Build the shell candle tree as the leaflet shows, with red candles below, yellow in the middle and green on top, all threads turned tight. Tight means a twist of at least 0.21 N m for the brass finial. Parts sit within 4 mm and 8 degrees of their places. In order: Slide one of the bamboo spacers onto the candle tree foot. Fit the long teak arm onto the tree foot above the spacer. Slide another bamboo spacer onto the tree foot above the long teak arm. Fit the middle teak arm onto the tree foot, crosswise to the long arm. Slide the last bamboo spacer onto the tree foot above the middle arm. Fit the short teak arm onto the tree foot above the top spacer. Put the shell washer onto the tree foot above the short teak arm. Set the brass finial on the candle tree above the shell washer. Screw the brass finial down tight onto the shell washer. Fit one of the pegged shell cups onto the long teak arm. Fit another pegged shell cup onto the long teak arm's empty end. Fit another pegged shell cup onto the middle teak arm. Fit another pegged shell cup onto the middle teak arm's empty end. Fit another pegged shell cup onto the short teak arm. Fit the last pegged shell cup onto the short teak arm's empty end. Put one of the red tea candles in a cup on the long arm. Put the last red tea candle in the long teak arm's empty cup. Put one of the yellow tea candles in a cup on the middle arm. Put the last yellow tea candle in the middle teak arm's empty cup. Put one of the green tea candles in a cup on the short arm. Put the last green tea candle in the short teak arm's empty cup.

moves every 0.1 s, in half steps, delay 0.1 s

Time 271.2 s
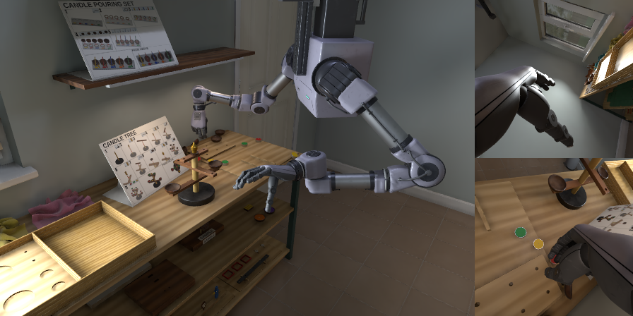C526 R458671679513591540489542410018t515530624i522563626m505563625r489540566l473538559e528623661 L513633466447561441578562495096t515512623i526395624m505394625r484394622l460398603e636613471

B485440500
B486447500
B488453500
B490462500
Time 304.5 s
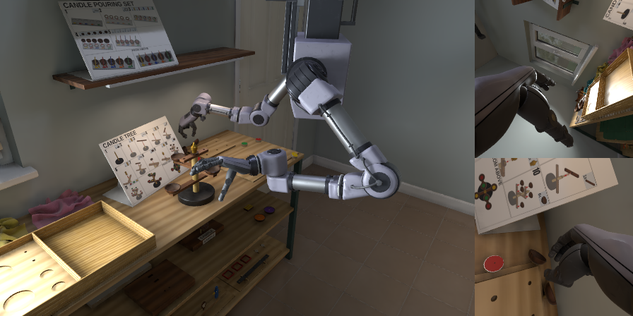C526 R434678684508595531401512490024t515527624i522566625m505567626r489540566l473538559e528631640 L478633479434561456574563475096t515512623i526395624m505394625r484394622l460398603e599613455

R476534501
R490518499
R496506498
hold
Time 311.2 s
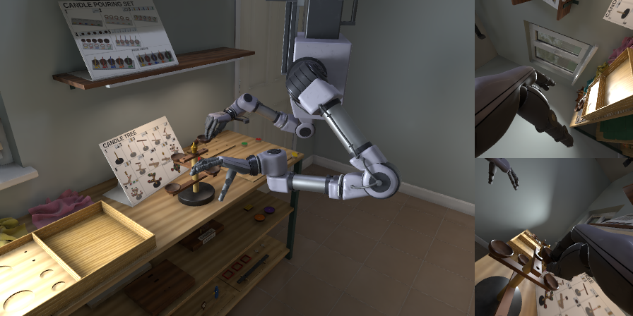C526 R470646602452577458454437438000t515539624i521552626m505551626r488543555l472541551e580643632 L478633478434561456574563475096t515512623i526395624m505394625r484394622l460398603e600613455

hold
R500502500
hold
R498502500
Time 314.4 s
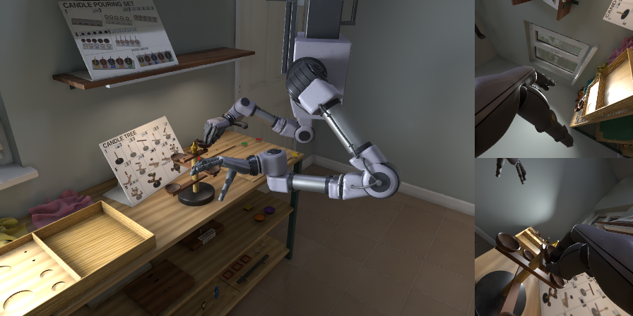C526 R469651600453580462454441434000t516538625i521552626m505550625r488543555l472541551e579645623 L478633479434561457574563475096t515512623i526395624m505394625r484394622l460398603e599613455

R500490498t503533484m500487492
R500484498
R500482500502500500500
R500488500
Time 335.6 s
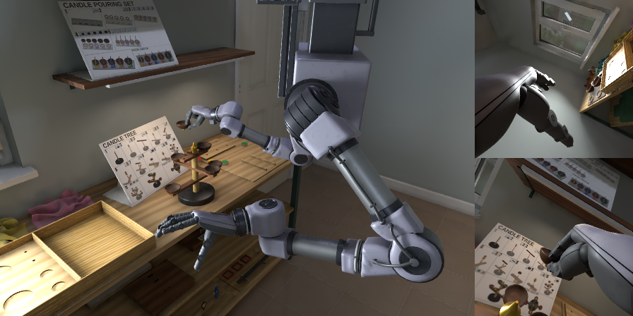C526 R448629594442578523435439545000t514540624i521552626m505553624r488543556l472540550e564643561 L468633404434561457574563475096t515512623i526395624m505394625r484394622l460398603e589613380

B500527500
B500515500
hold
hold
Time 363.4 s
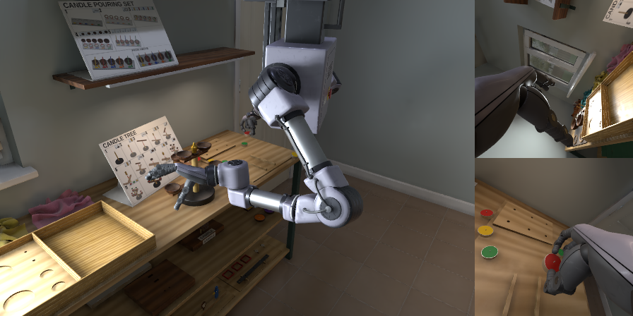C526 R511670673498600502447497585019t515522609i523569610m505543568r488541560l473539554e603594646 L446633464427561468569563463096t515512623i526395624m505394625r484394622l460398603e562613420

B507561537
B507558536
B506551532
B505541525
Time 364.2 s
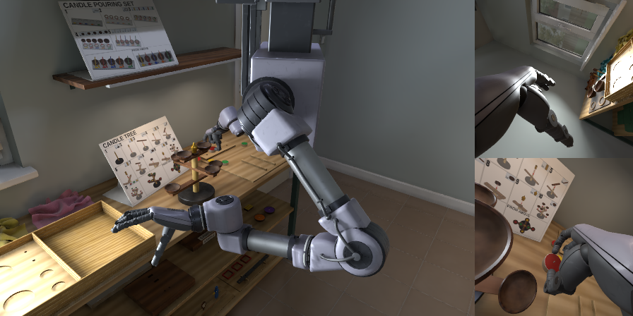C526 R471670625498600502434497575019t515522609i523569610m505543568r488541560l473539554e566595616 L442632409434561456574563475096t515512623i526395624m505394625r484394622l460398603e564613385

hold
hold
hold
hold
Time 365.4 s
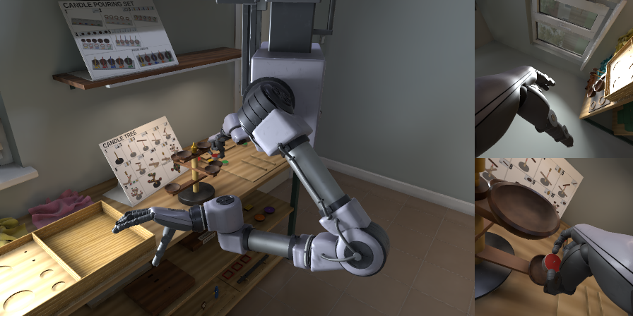C526 R476673612498600502432497573019t515522609i523569610m505543568r488541560l473539554e575613597 L443633409434561456574563475096t515512623i526395624m505394625r484394622l460398603e564613386

hold
R500500500
R500504500
R498514502
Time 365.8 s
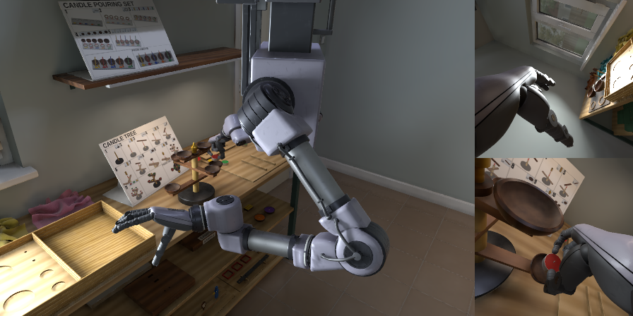C526 R476674612498600502431497573019t515522609i523569610m505543568r488541560l473539554e576614596 L443633410434561456574563475096t515512623i526395624m505394625r484394622l460398603e564613386

R498526504
R498532502
R498534502
R498526500
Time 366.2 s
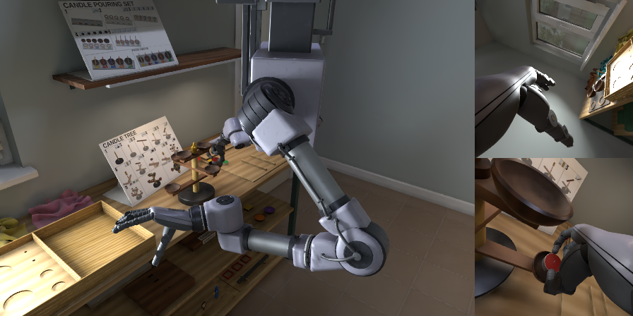C526 R476679612498600502431497573019t515522609i523569610m505543568r488541560l473539554e575619591 L443633409434561456574562475096t515512623i526395624m505394625r484394622l460398603e564613386

R500518500
R502510500
hold
R500502500
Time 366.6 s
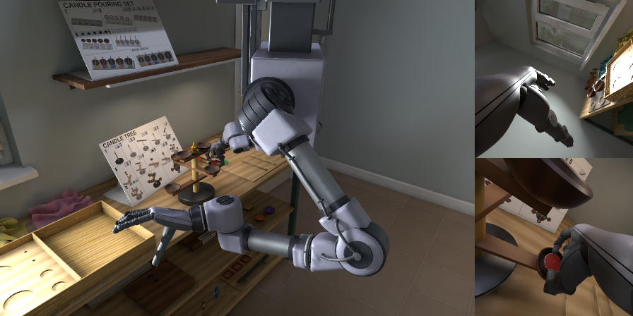C526 R475683612498600502431497573019t515522609i523569610m505543568r488541560l473539554e575622587 L443633409434561456574563475096t515512623i526395624m505394625r484394622l460398603e564613386

hold
Rt501502499i500498499
Rt500501500i500499500
Rt500499500i500501500
hold
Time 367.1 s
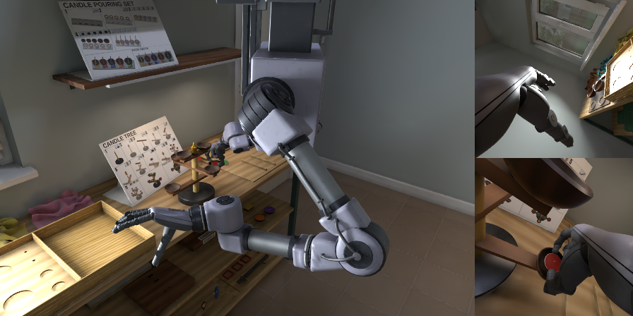C526 R475683612498600502431497573019t515522608i523569610m505543568r488541560l473539554e575622587 L443633410434561456574563475096t515512623i526395624m505394625r484394622l460398603e564613386

Rt500498500i500502500
hold
hold
Rt500498501i500503501
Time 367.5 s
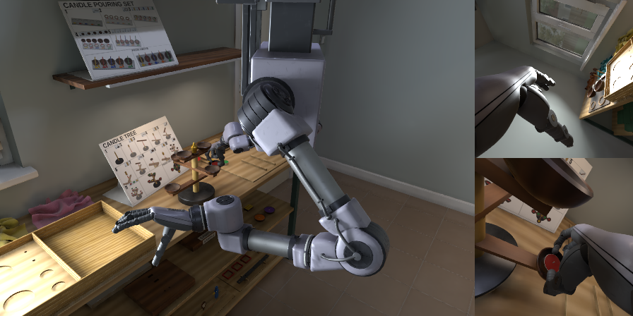C526 R475683612498600502431497573020t515521608i523570609m505543568r488541560l473539554e575622587 L443633410434561456574563475096t515512623i526395624m505394625r484394622l460398603e564613386

Rt500498501
Rt500497501
Ri500503501
Ri501504501
hold
hold
Ri500504501
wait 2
Rt499497502i500504501
hold
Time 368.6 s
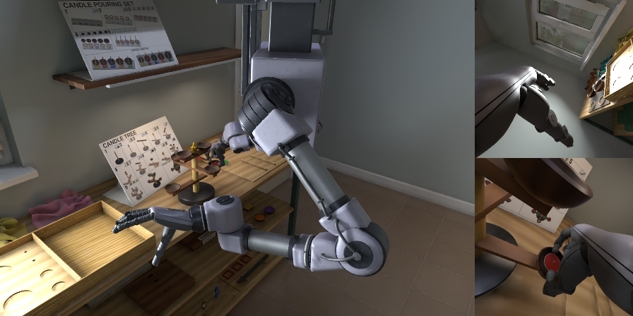C526 R476683612498600502431497573021t515520608i523571610m505543568r488541560l473539554e575622587 L443633410434561456574563475096t515512623i526395624m505394625r484394622l460398603e564613386

hold
Ri500505501
hold
hold
R500490500t500492501i501509501
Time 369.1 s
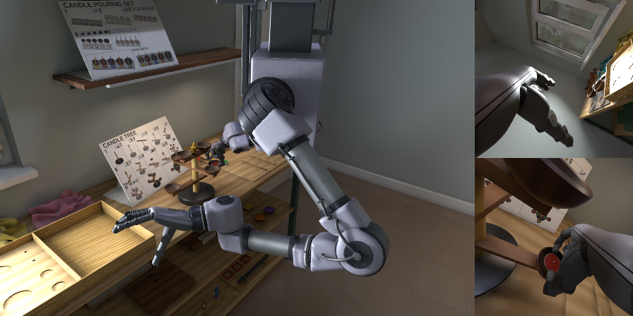C526 R476683612498600502431497573021t515521609i523571609m505543568r488541560l473539554e575622587 L443633410434561456574563475096t515512623i526395624m505394625r484394622l460398603e564613386

R500470500t500490501i501512501m500500503r500499503l500499503
R495450510t500494499i500506500m500500505r500499505l500499504
R489440523502498498500t500501499i500499500m500500505
R472446545502494496500t501504499i500496499r500500503l500500502
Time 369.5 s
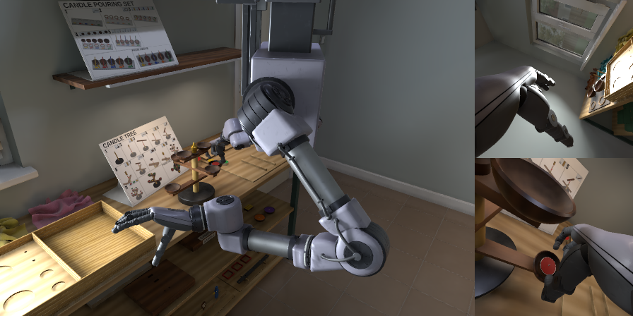C526 R475677613498600502431497573035t515512610i524581610m505543570r489540562l473538557e575617594 L443633409434561456574563475096t515512623i526395624m505394625r484394622l460398603e564613386

R456464570504490494500m500500502r500500502
R444480585506486492500l500500501
R443492591507486490500i500499500
R445504591508486492500
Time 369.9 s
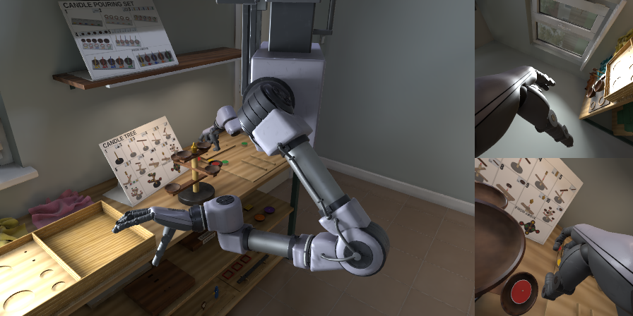C526 R467669627502600505426498568029t516516609i524577609m505543574r489540566l473538559e565602612 L443633410434561457574563475096t515512623i526395624m505394625r484394622l460398603e564613386

R447516591508486492500
R447524593510486491500
R449532589510486491500
R454546586510486491500
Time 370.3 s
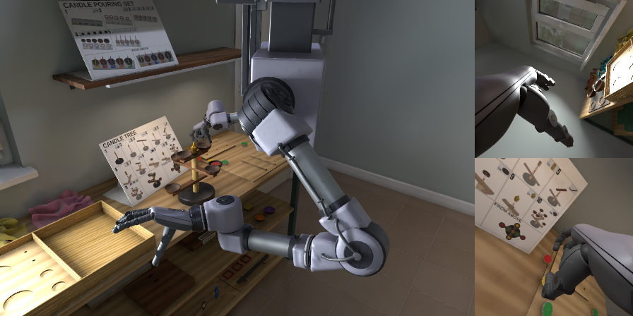C526 R456671647508599510420500560029t516516609i524576610m505543574r489540566l473538559e551613610 L443633410434561456574563475096t515512623i526395624m505394625r484394622l460398603e564613386

R460558580510486493500
R469568568510486493500
R481574551508488496500
R492564532506492498500
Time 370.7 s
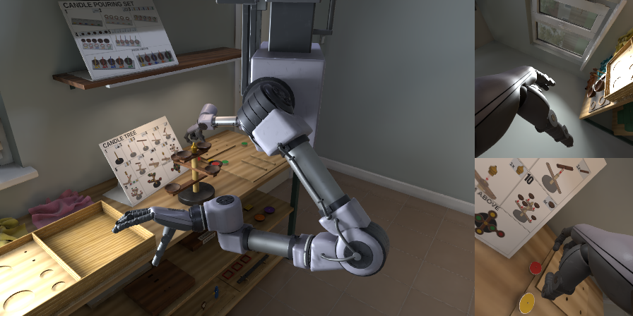C526 R447682665513598517414502551029t516516609i524576610m505543574r489540566l473538559e531623603 L443633410434561456574563475096t515512623i526395624m505394625r484394622l460398603e564613386

R499548516504496498500
R500528504
hold
hold
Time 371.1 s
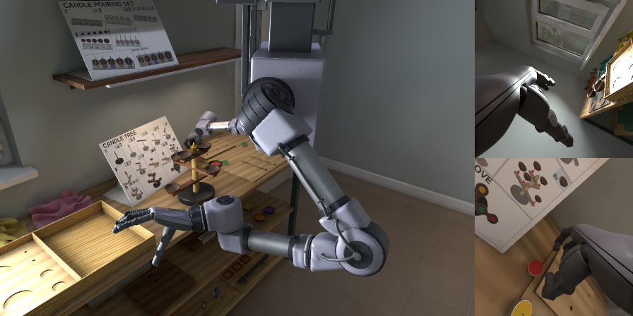C526 R446692670513597519412503548029t516516609i524576610m505543574r489540566l473538559e522625600 L443633409434561456574563475096t515512623i526395624m505394625r484394622l460398603e564613386

hold
hold
hold
R502502500
hold
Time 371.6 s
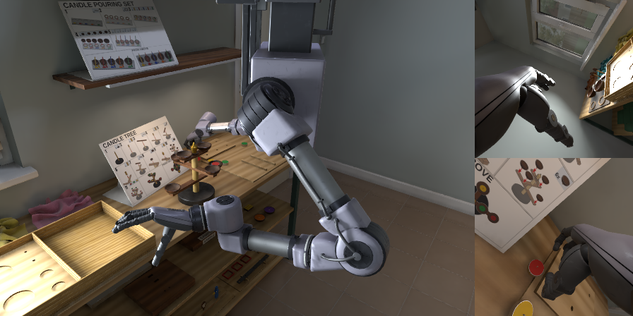C526 R446692670513597519412502548029t516516609i524576610m505543574r489540566l473538559e522625599 L443633409434561456574563475096t515512623i526395624m505394625r484394622l460398603e564613386

hold
hold
R498516496502500500500
R498534494504500500500
R500548494504500500500
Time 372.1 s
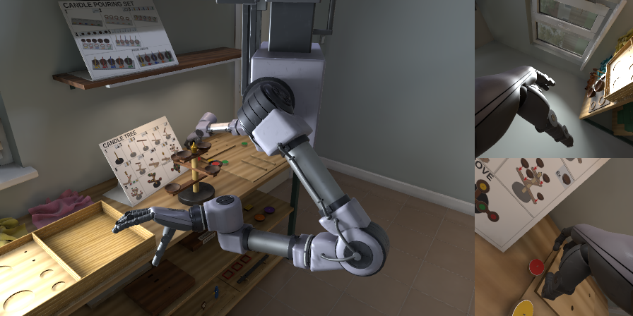C526 R446694670513597520412502548029t516516609i524576610m505543574r489540566l473538559e522625599 L443633410434561456574563475096t515512623i526395624m505394625r484394622l460398603e564613386

R502552500504502500500
R504544506
R504532506502500500500
R502516504
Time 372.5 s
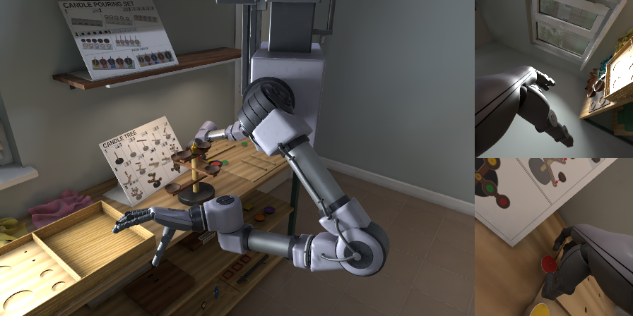C526 R447704670514597522413501549029t516516609i524576610m505543574r489540566l473538559e515627595 L443633409434561456574563475096t515512623i526395624m505394625r484394622l460398603e564613386

hold
R500502500
hold
hold
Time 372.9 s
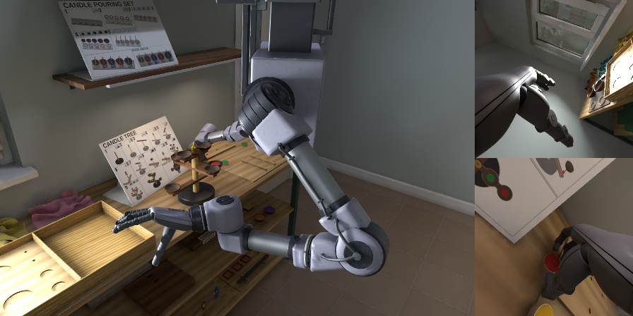C526 R447706670514596523413501549029t516516609i524576610m505543574r489540566l473538559e513627594 L443633409434561456574563475096t515512623i526395624m505394625r484394622l460398603e564613386

Rt500504500i500498500
Rt500507500i500495500
hold
Ri500495500
Ri500495500
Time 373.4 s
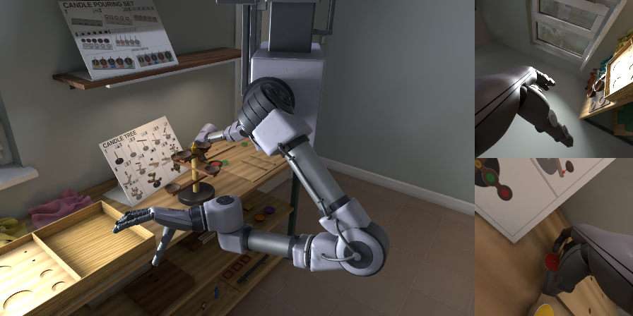C526 R447706670514596523413501549021t516522609i523572610m505543574r489540566l473538559e513627594 L443633410434561456574563475096t515512623i526395624m505394625r484394622l460398603e564613386

Rt500501500i500495500
Rt500498500i500499500
Rt500501499i500498499m500500499r500500499l500500499
R502498500t500502499m500500497r500500497l500500497
R500488500t500504499i500495499
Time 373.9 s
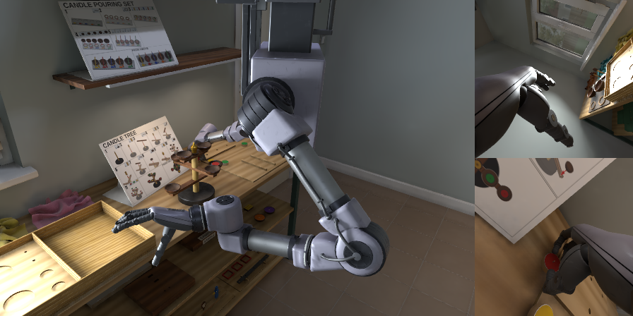C526 R447706670514596523413501549019t516522609i523569610m505543574r489540566l473538559e513627594 L443633410434561456574563475096t515512623i526395624m505394625r484394622l460398603e564613386

R500474500t500504499m500500497r500500497
R500450500m500500497r500500497l500500498
R504430498498504502500i500495498m500500497l500500498
R507412490496512504500m500500497r500500497l500500498
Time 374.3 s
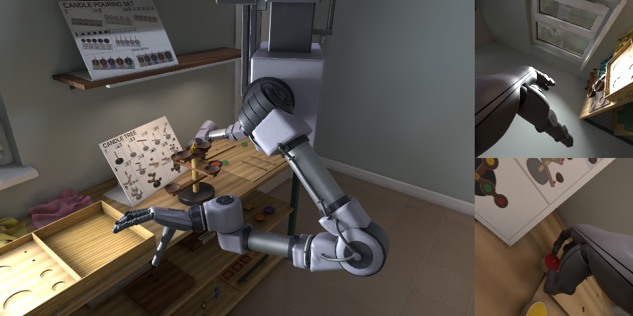C526 R447700670514596523413501549018t515522608i523568610m505543570r489540562l473538556e518627596 L443633409434561456574563475096t515512623i526395624m505394625r484394622l460398603e564613386

R513400477494522504500m500500497l500501498
R518398463494528504500
R521404451492530506500m500501498r500501498
R521412441492532506500
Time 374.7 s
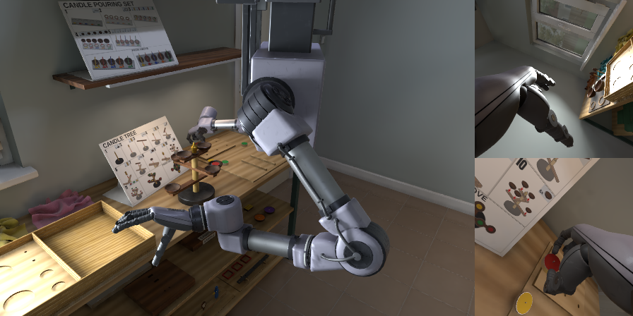C526 R450680665513597519420500560018t515522609i523568610m505543566r489540559l473538553e534623603 L443633410434561457574563475096t515512623i526395624m505394625r484394622l460398603e564613386

R519416433492532506500m500501499r500501499l500501499
R512422425492532508500
R508426419492532508500
R500436416494532506500
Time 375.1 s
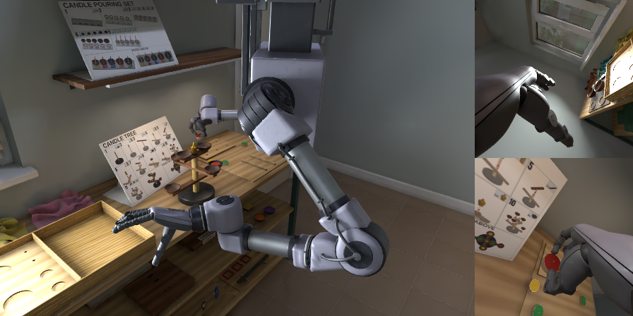C526 R453662650511599511437498577019t515522609i523568610m505545565r488541558l472539552e545616609 L443633410434561456574563475096t515512623i526395624m505394625r484394622l460398603e564613386

R487438411494532506500
R475444407494532508500
R463448410496532508500
R451456412496532508500
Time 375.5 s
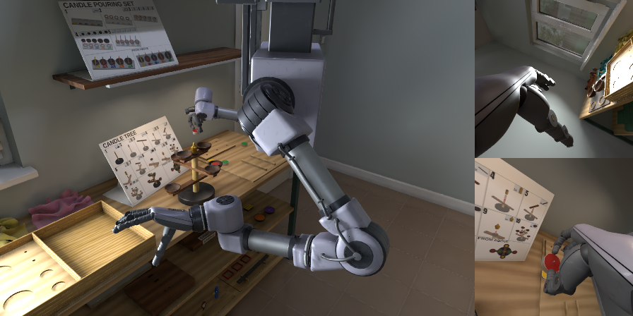C526 R451649632506600506456497590019t515522609i523568610m505545565r488541558l472540552e538625600 L443633410434561456574563475096t515512623i526395624m505394625r484394622l460398603e564613386

R440462415496532506500
R430470424498530506500
R424474432500524506500
R435482449500514502500
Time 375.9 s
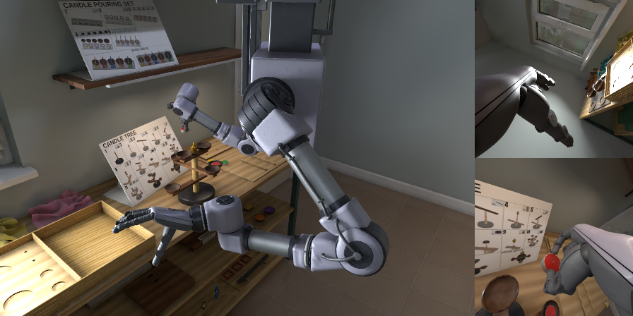C526 R439640614500600503479497598019t515522609i523568610m505545565r488541558l472540552e510638571 L443633409434561456574563475096t515512623i526395624m505394625r484394622l460398603e564613386

R450490467500506500500
R475496485
R492498496
hold
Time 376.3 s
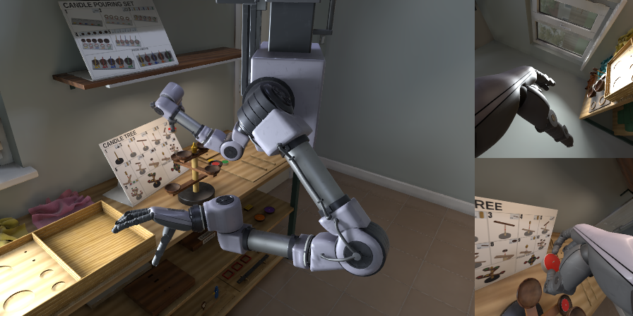C526 R429637606499600503485497599019t515522609i523568610m505545565r488541558l472540552e497636559 L443633409434561456574563475096t515512623i526395624m505394625r484394622l460398603e564613386

hold
hold
hold
B500501499
B501507495
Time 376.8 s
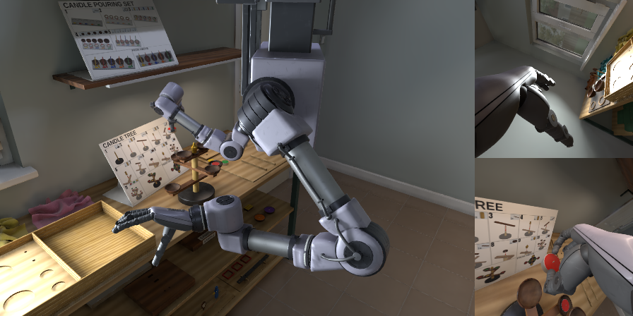C526 R429637607499600503485497599019t515522609i523568610m505545565r488541558l472540552e496636559 L443633410434561456574563475096t515512623i526395624m505394625r484394622l460398603e564613386

B502516490
B504526484
B506534479
B507541475
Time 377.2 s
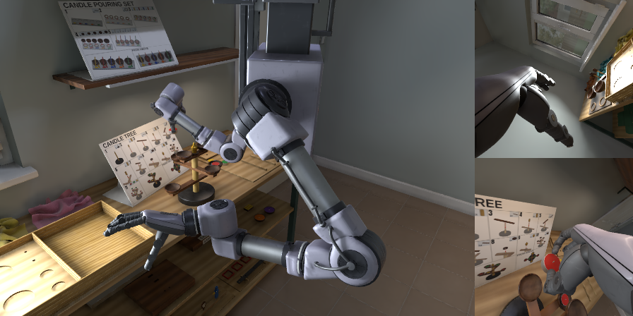C526 R431637603500600503489497599019t515522609i523568610m505545565r488541558l472540552e497636554 L438633405432561459573562473096t515512623i526395624m505394625r484394622l460398603e559613379

B508548470
B509553467
Rt502504499r500501499 B511560463
B511564460
